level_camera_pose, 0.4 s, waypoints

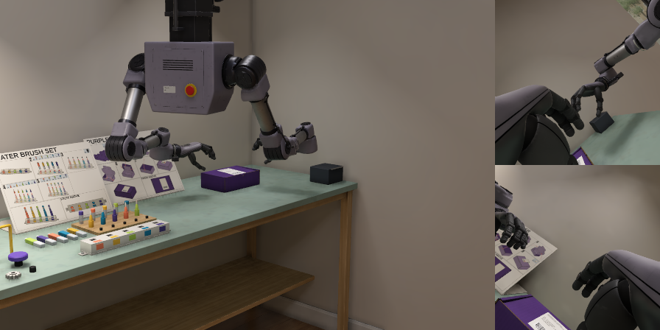R 62 528 2904, -68 68 28, -63 -73 26, 62, tips 15 8 124, 24 85 125, 5 85 125, -14 85 122, -36 86 110. L -168 540 2786, 63 71 31, -63 71 -31, 47, tips 15 -16 124, 23 -78 125, 5 -78 125, -14 -78 122, -35 -78 110. Base. Camera 693, 0 19 98, 100 0 0
R515632976432568528437427526062t500500500i500500500m500500500r500500500l500500500 L458635946563571531437571469047t500500500i500500500m500500500r500500500l500500500 B500500500

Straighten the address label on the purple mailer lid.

R516632976432568528437427526062 L458635946563571531437571469046t500501500i500501500l500501500
